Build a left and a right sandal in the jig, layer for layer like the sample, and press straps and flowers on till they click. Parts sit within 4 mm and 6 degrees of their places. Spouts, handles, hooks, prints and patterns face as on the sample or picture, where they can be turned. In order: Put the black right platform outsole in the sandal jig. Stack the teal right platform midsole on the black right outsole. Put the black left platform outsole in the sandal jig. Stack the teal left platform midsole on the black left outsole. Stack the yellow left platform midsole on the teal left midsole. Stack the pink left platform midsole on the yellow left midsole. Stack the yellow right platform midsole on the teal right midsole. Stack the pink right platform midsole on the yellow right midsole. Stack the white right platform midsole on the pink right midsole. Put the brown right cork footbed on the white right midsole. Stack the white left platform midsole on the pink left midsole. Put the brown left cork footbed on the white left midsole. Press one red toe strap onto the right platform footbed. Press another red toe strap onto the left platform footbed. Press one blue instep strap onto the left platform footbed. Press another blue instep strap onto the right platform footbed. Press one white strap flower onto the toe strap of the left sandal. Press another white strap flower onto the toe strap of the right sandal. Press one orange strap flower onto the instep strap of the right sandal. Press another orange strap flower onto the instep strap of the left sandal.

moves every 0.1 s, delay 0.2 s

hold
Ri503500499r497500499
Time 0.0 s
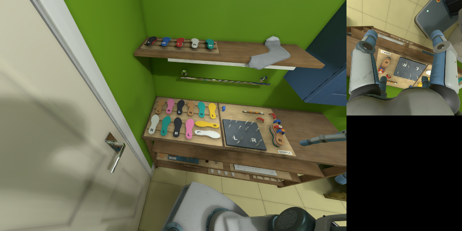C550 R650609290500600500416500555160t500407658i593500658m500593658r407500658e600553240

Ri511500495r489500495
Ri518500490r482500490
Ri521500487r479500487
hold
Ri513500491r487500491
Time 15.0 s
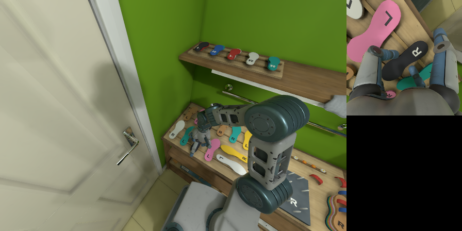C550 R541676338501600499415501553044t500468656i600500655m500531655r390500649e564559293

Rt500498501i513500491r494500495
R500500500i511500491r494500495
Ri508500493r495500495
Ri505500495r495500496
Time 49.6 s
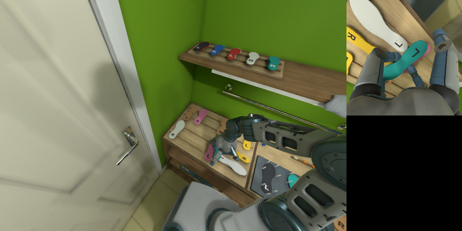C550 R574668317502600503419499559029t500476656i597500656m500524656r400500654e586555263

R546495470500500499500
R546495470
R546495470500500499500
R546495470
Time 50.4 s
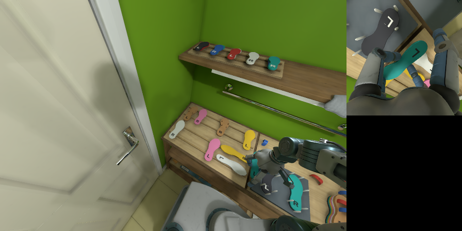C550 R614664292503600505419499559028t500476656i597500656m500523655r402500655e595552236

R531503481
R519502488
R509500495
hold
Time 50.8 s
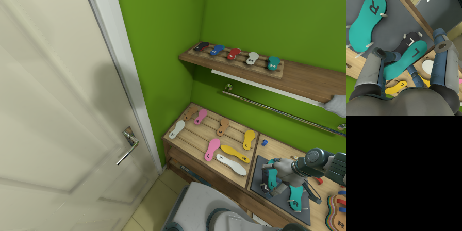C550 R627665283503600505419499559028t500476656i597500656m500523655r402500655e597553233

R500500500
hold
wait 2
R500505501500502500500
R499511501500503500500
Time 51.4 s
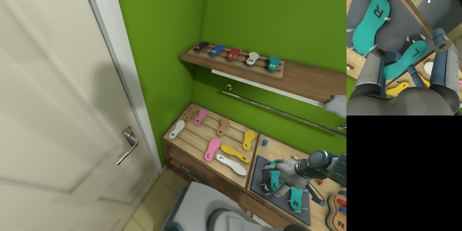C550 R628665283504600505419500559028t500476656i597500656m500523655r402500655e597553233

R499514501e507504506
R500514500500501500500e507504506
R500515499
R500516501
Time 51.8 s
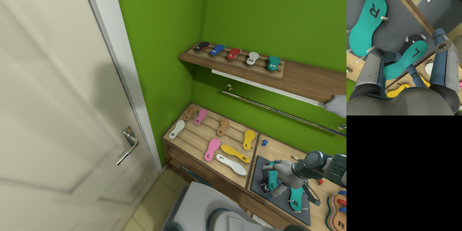C550 R628669283504600505421500561028t500476656i597500656m500523655r402500655e600554236

R500514500
R500510499t500506498m500490496
Rt500502499m500496498
Rt500499500m500501500
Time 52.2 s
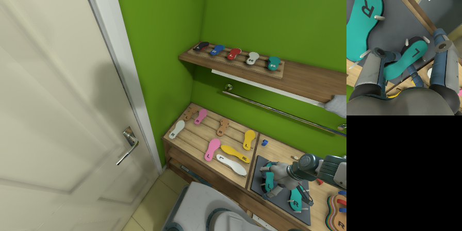C550 R628675283504600505421500561028t500476656i597500656m500523655r402500655e602555241

Rt500497500m500503500
Rt500495500m500505500
Rt500489501i513500493m500511501r488500493
Rt500490501i515500492r485500491
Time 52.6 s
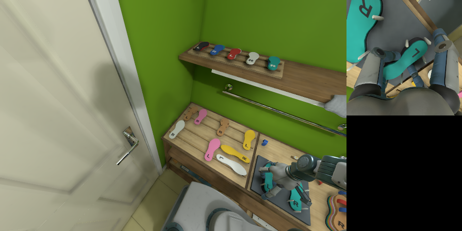C550 R628676283504600505421500561034t500473656i597500656m500526656r402500655e602555241

Ri519500489r481500488
Ri516500488r485500490
Ri512500490m500502501r491500494
Ri508500493r494500495
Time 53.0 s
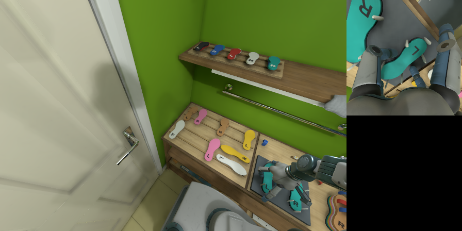C550 R628676283504600505421500561054t500463657i613500647m500536657r387500646e602555241

Rr495500496
hold
hold
R500488500t500501500m500496499
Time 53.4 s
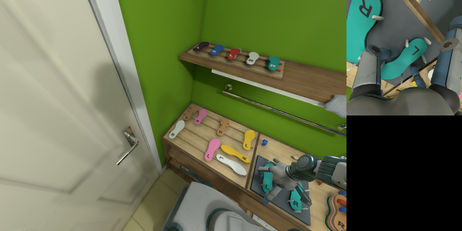C550 R628676283504600505421500561056t500463657i623500639m500537658r378500640e602555241

R500475501t500505499i499500501m500490497r502500501
R499466504t500501500i500500499m500496499r500500499
R499465510t500506498i498500502m500491497r502500502
R500473525t500499501i501500499m500504501r498500499
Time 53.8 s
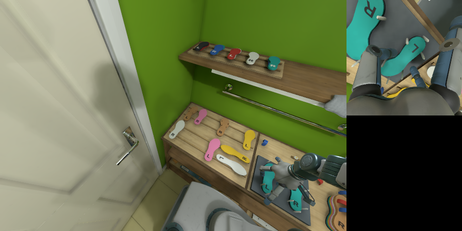C550 R628669283504600505421500561048t500465657i623500639m500532656r377500639e598553235

R500485539499500501500
R499496548498499501500m500506502
R499502551498499501500
R499505551
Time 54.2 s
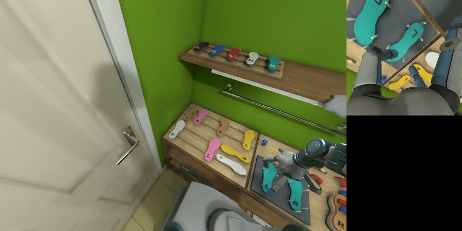C550 R628659295503600504421500561049t500465657i624500638m500533657r376500638e599554242

R499507551499500501500
R499511550e510516544
R499517549500499501500
R499520546500499501500
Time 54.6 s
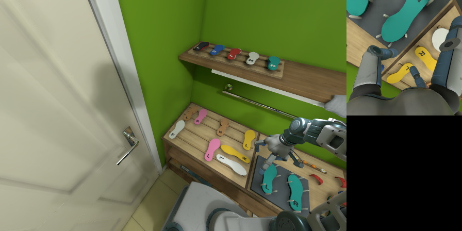C550 R627662317501600501421500561051t500465657i624500638m500535657r376500638e604559262

R499519544
R499515536500500500500
R500511525
R500506513500500499500
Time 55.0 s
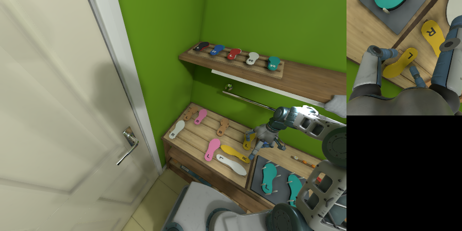C550 R626670337500600500420500560051t500465657i624500638m500535657r376500638e606567280

R500502504
hold
hold
hold
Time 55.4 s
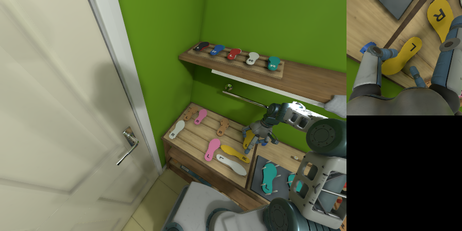C550 R626672342501600499420501560051t500465657i624500638m500535657r376500638e606569284

R500508502500499501500
R500515503
R501519502
R500518500501500500500
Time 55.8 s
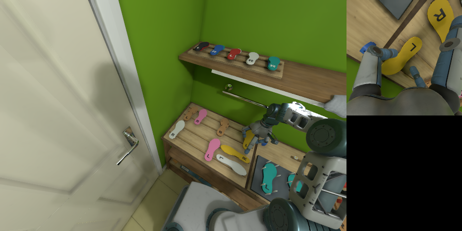C550 R626674342500600500420500559051t500465657i624500638m500535657r376500638e607571286

R500514499
R500508500
R500504500
hold
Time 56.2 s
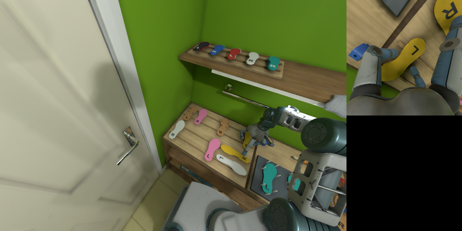C550 R626681343500600500419500559051t500465657i624500638m500535657r376500638e608573288

hold
Rt500505500m500494500
Rt500502500m500497500
Rt500507498i498500502m500490497r502500502
Rt500512496i494500505m500484494r506500505
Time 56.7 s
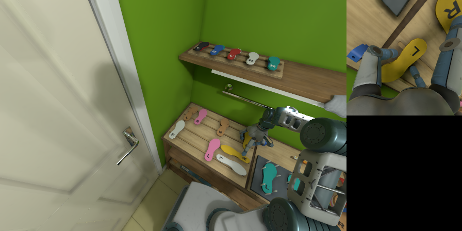C550 R626681343500600500420500559048t500466658i624500638m500533657r376500638e608573288

Rt500513495i493500506m500482493r507500506
Ri493500506r507500506
Rt500510497i493500505r507500505
Ri493500505r507500505
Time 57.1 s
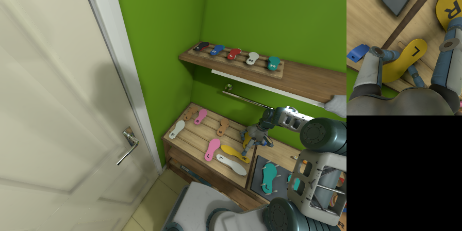C550 R626681343500600500419500559036t500471656i619500643m500526656r381500643e608573288

Ri493500505r507500505
Ri493500505m500486494r507500505
Ri493500505r507500505
R500498499
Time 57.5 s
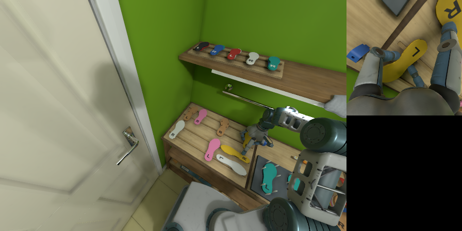C550 R626681343500600500419500559033t500473656i611500649m500526655r388500648e608573288

R500489497
R500480492t500508497i501500499
R500475478500500499500
R500475463501500499500
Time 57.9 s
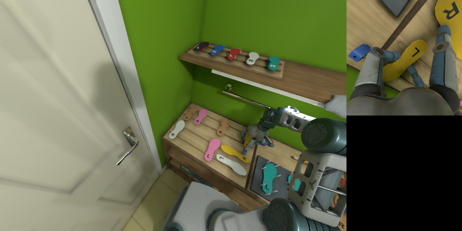C550 R626678342500600501419500559031t500474656i605500653m500524655r393500652e607570285

R501477453502500499500t500508497i498500501m500487495
R501480451i496500502
R501484450501500499500
R501487450501500499500t500509497i496500502
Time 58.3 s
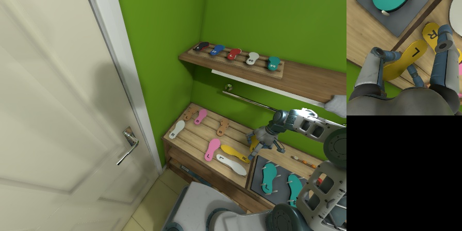C550 R627668326502600503419500559030t500474656i606500652m500524655r394500652e604561266

R501490448501500499500i496500502m500487494
R501494448501500499500
R500497448501500499500i496500502m500486494
R500498450501500499500
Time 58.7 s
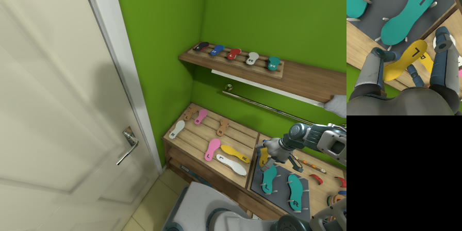C550 R627663304504600506419500559029t500475656i601500654m500524655r394500652e600555245

R500504461
R501509475500500500500
R501508488
R500503495500500500500
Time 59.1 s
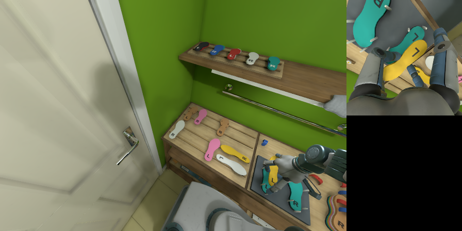C550 R628664285505600507419500559029t500475656i598500656m500523655r394500652e597553232

hold
hold
hold
R500507501498501501500
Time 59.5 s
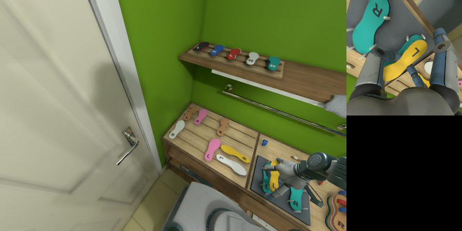C550 R628665283505600508419500559028t500475656i598500656m500523655r394500652e597553231

R500513501498502501500
R501514501498502501500
R500513500
R500514500
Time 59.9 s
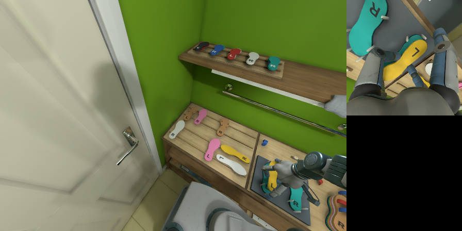C550 R628669283504600505421500561028t500475656i598500656m500523655r394500652e599554236

R500514500
R500511500e505505504
R500508500t500507498m500490496e503504502
Rt500502499m500497499
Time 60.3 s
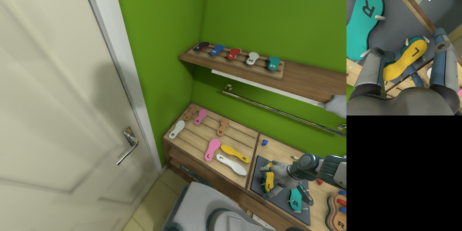C550 R628675283504600505421500561028t500475656i598500656m500523655r394500652e602555239

Rt500499500m500501500
R500501500t500497500m500503500
Rt500495500m500505500
Rt500489501i513500493m500512501r491500494
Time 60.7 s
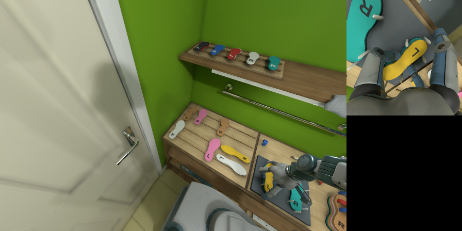C550 R628676283504600505421500561032t500473656i598500656m500525656r394500652e602555240

Rt500489501i518500489m500514502r490500493
Rt500494501i518500488m500510502
Ri514500489m500504501r493500494
Ri510500492r494500495
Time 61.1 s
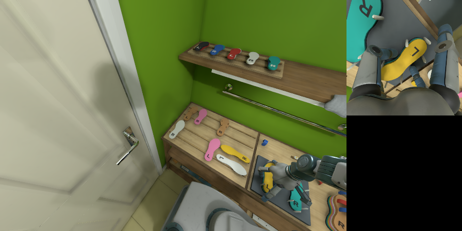C550 R628676283504600505421500561056t500462657i613500647m500537657r386500646e602555240

Ri507500494r494500495
Rr495500495
Ri502500498r495500496
hold
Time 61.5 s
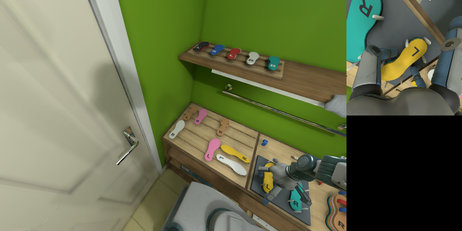C550 R628676283504600505421500561056t500463657i623500639m500538657r379500641e602555240

hold
R500486500t500502499m500497499
R499472501t500506498i496500503m500490497r502500502
R495465503t500502499i500500501m500496499r501500500
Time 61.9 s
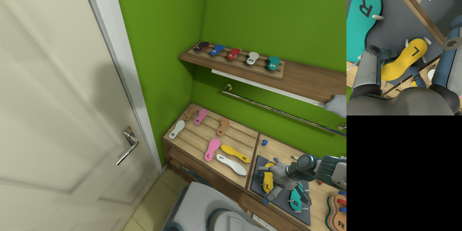C550 R628674283504600505421500561055t500463657i624500638m500537657r376500638e601555238

R488466508t500505499i496500503m500491498r502500502
R475479516t500497502i502500498m500504502r499500499
R462494524499500501500
R456504530
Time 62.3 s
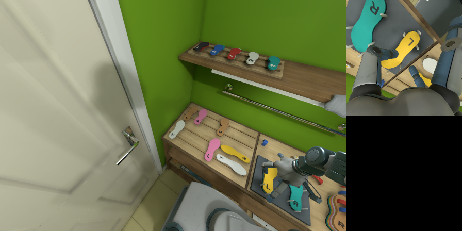C550 R622661287504600505421500561044t500467656i621500640m500530656r377500639e595553231

R454508531499499501500t500499500
R453509530499499501500
R453509530499500501500
R454509531499500502500
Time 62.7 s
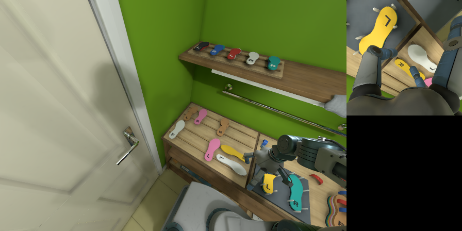C550 R603663299503600503421501561052t500464657i624500638m500535658r376500638e594553242

R454509530499499502500
R454509530499499501500
R453509530
R453509530499500501500e483509537
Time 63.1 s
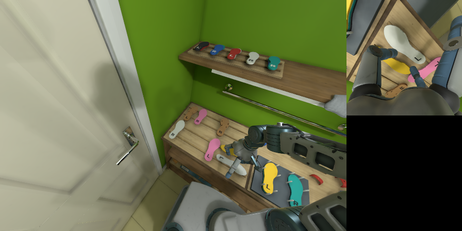C550 R583667312502600501420501560052t500464657i624500638m500535658r376500638e589554258

R456509529e482510535
R465507523500499501500e484508528
R474505517500499501500e488506520
R486502509e494504510
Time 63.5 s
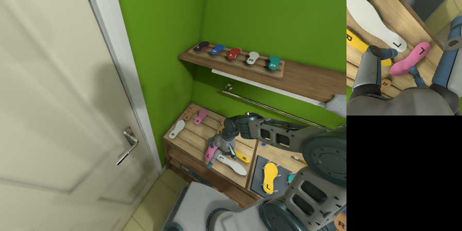C550 R564671324501600500420501560052t500464657i624500638m500535658r376500638e581558273

R495501503e499501503
Re501500500
hold
hold
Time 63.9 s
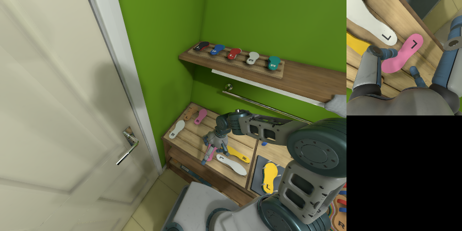C550 R560672326501600500420501560052t500464657i624500638m500535658r376500638e579559276

R502507500500500501500m500499500
R503515501t500504499i499500501m500493498r501500501
R503519501501500501500t500501500i501500500m500499500r500500499
R501518500t500504499i499500501m500493498r501500501
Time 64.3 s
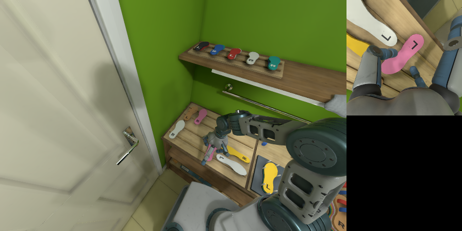C550 R561675326500600499420500560050t500465657i624500638m500534657r376500638e579560278

R501513499t500500501i501500500m500502501r499500499
R500508500
R500503500
R500501500
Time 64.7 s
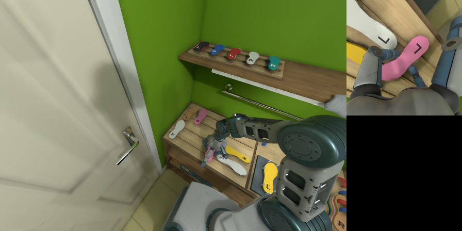C550 R561681326499600500420499560046t500467658i624500638m500532657r376500638e578562281

Rt500506500m500495500
hold
Rm500494500
Rt500506500m500495500
Rt500504498m500496498
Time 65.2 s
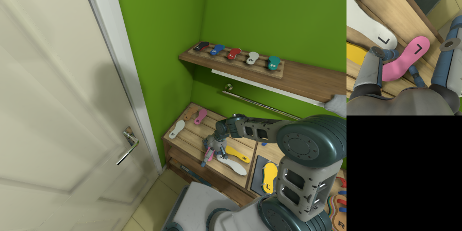C550 R562681326500600500420500560041t500470658i624500638m500530658r376500638e578562281

Rt500508496i497500503m500489495r503500503
Rt500512494i493500506m500483492r507500506
Rt500512495i493500506m500482492r507500506
Ri493500506r507500506
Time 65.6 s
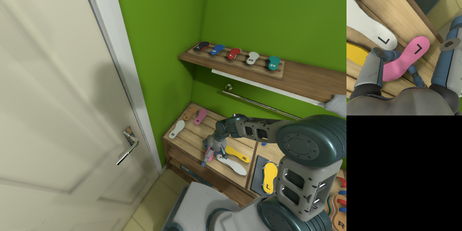C550 R561681326500600500420499560036t500472657i623500639m500528657r377500639e578562281

Rt500510496i493500505r507500505
Ri493500505r507500505
Ri493500505r507500505
Ri493500505r507500505
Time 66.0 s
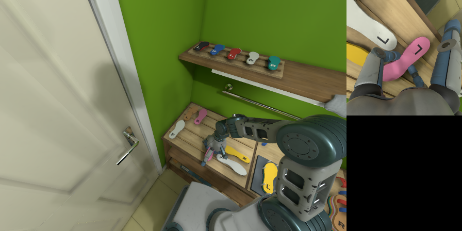C550 R561681326499600501420499560033t500474656i615500646m500526656r386500646e578562281

R500498500i493500505r507500505
R500488500
R502479498i498500501r502500501
R512479492i502500499r498500499
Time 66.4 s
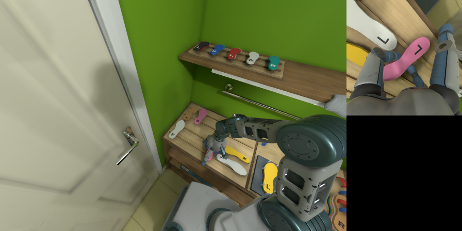C550 R561680326499600500420499560031t500475656i607500652m500524656r393500652e579561280

R524485485
R535489479500500499500t500509497i500500499r500500499
R541491474501499499500i501500499r499500499
R543491472501499499500
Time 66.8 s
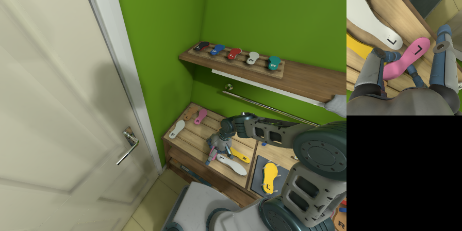C550 R568672322499600501420499560029t500475656i607500651m500524656r392500651e585557269

R544491472501500499500i496500502m500486494r505500502
R543492473
R543492473500500499500
R543492473500500498500i495500502m500486494r507500503
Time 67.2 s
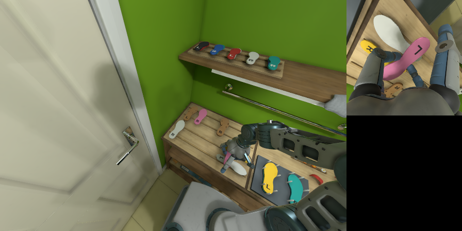C550 R587668310501600503420499559029t500476656i606500652m500524656r395500652e592554254

R543492472501500498500
R543494472i495500502r504500502
R544495472
R544497473500500499500
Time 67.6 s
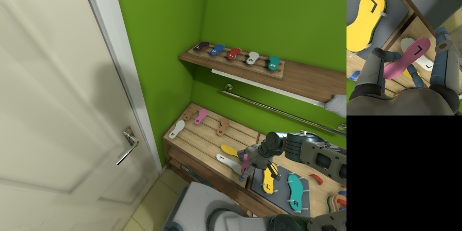C550 R606665299502600504419499559028t500476656i600500654m500523656r402500655e595553241

R541499474501500498500
R533501479
R524501485
R513500492
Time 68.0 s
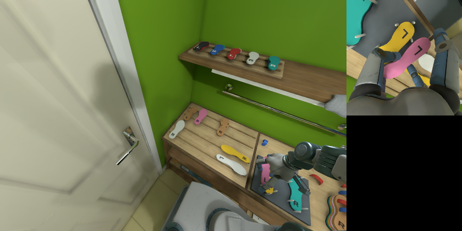C550 R624664287503600505419500559028t500476656i598500655m500523656r402500655e597553235

hold
R500500500
hold
hold
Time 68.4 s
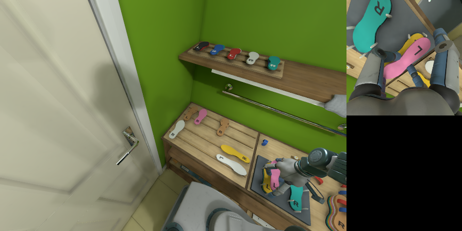C550 R629664284504600505419500559028t500476656i598500655m500523656r403500656e598553234

R500500500
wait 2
R500506500501501500500
R501511501501502500500
R501512501
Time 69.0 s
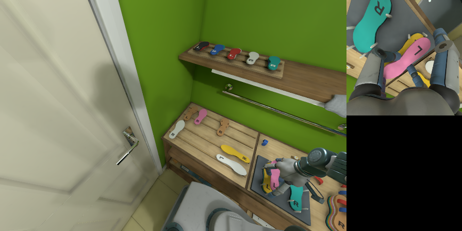C550 R629665285504600505419500559028t500476656i598500655m500523656r403500656e598553234

R500511501
R500511500
R500510500
R500508500
